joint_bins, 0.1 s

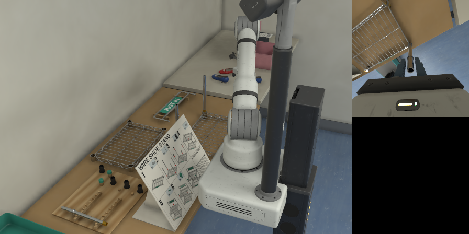R joints 73 48 80 0 52 132, 242 -613 226, 0 -1 -100, -42 -91 1, 25. Torso joints 592. Base. Camera -276 1255 1196, 37 -77 -51, -91 -42 -3

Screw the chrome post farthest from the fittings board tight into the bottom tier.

128 128 129 128 127 87 57 128 128 128 128
